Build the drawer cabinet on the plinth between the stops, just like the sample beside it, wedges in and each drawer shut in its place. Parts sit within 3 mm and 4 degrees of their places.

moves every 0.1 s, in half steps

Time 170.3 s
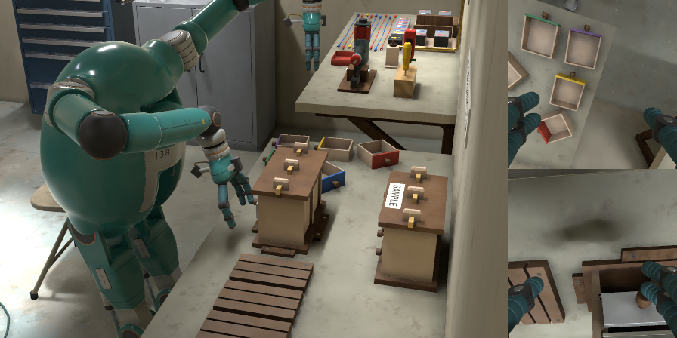C526 R488702599529595491529500596098t500442646i512556647m488557647e424629548 L539653743500600500502500600103t500561646i512440646m488440646e484614789

R520500495
hold
R502498499
hold
R497498499 L502504499
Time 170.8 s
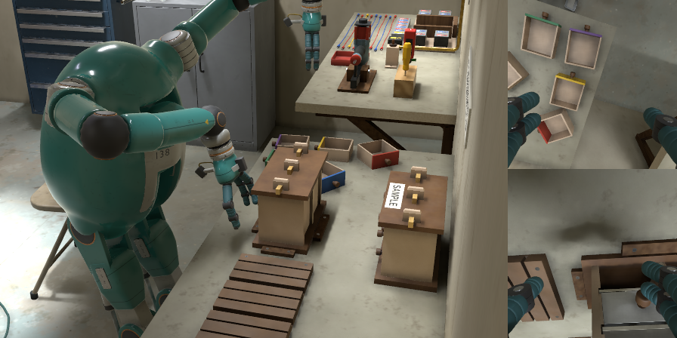C526 R489702598529595491529500596098t500442646i512556647m488557647e425629548 L539653743500600500502500600103t500561646i512440646m488440646e484614789

R478494499501502502500 L504520492501504497500
R460484495503506503500 L507542485501510496500
R448468472504516505500 L513568476501512496500
R443452448505522509500 L517586471498514494500
R439444430508524512500 L520598465497516492500
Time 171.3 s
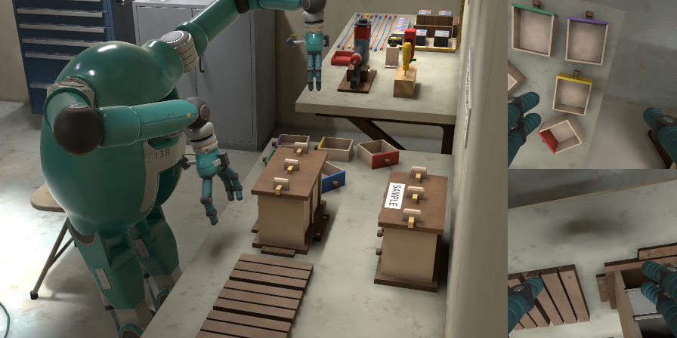C526 R479695592524597491539499592098t500442646i512556647m488557647e414625544 L542667738504600500511500599103t500561646i512440646m488440646e485616788

R438440420508522510500 L521602465499514492500
R436438416506520511500e391462492 L521606463500512494500e529508481
R438438416505518509500 L519604464498512494500
R442438414505518509500 L520594467497512492500
R442440414503516509500 L516590473498512494500
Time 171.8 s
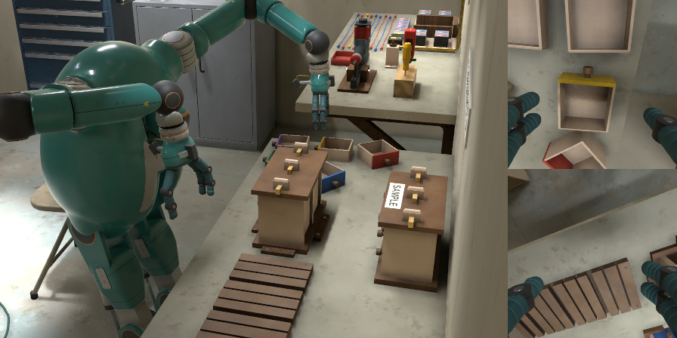C526 R460677567514599494557497582098t500442646i512556647m488557647e385617542 L548697728510599498524500597103t500561646i512440646m488440646e493619783

R441438413503516508500 L510568481499508496500
R439440413505518507500 L504544492
R439440413505520509500 L501520497
R439440413506520511500 L500506500
R443446416506520511500
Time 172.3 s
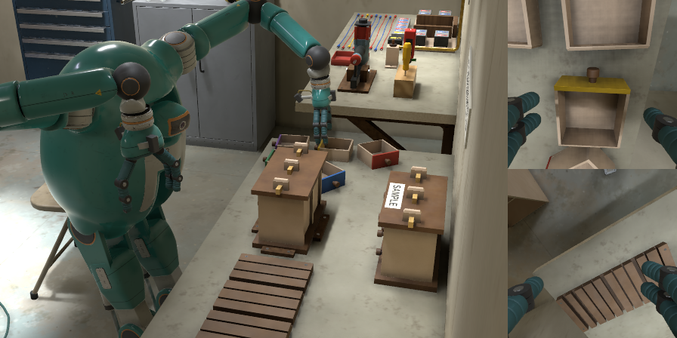C526 R443660544506600497570498571098t500442646i512556647m488557647e367615546 L549706726511599497527500596103t500561646i512440646m488440646e497622781

R448454425506520511500
R458464443503518509500
R471476461502512506500
R487488481501506502500
hold
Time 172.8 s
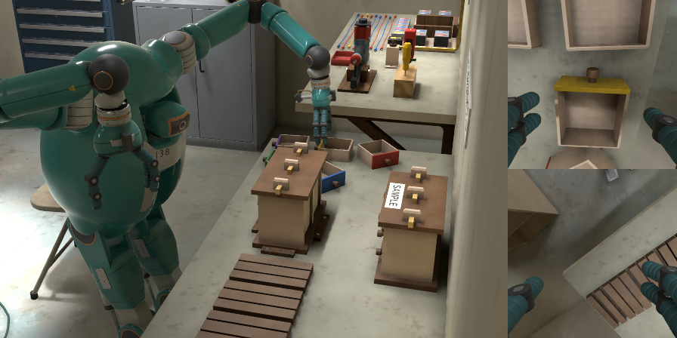C526 R435653532501600501578499562098t500442646i512556647m488557647e364614547 L549706726511599497527500596103t500561646i512440646m488440646e497622781

hold
L500518500
L500536500
L499542498
L499536498t500494500i500505500m500505500
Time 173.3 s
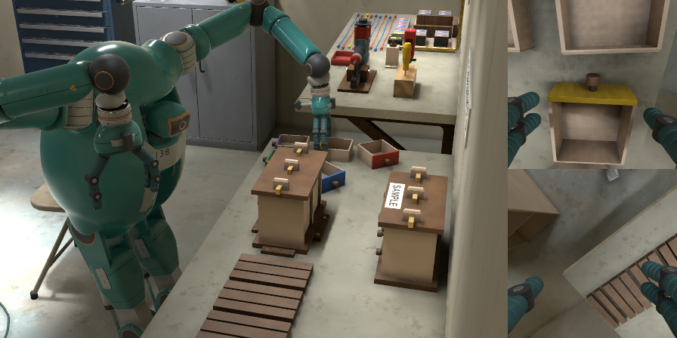C526 R435653532500600500578500562098t500442646i512556647m488557647e364614547 L549713726511599497527500596103t500560646i512440646m488440646e499624780

L500524500t500486500i500512500m500513500
L500512500t500488500i500512500m500513500
Li500512500m500513500
Lt500501501i500504501m500504501
Lt500488501i500512501m500512501
Lt500473498i500520499m500520499
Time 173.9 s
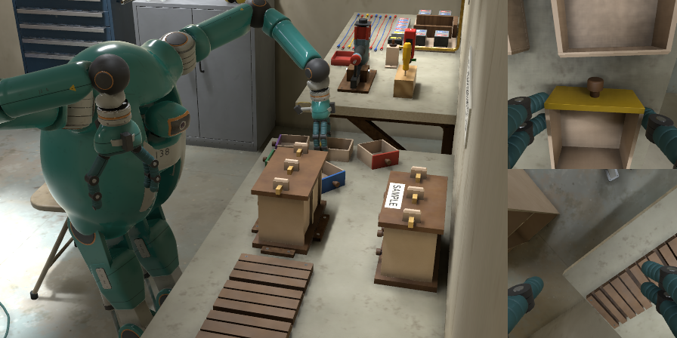C526 R435653532500600500578499562098t500442646i512556647m488557647e364614547 L549715726511599497527500596085t500553646i512451647m488451647e499625779

Lt500469496i500522498m500523498
R500500500 Lt500466495i500526497m500527497
Li500527497
Lt500466495
L499498498
L495480493
L487456481e494478500
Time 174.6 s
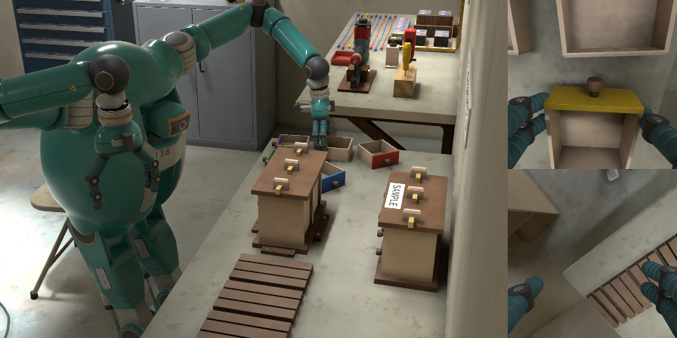C526 R435653532500600500578500562098t500442646i512556647m488557647e364614547 L548712725511599497527500596082t500551646i512451647m488451647e499625779

L470440458
L451436435
L433440420
L423448415
L411466417
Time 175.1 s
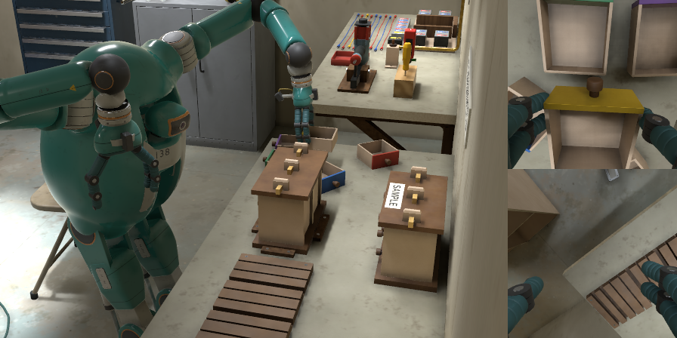C526 R435653532500600500578500562098t500442646i512556647m488557647e364614547 L532697706511599497527500596082t500551646i512451647m488451647e501620776

L400486423
L394504427e534494447
L392514430e540494433
L397516424e548500413
L402514416498502501500e550504391
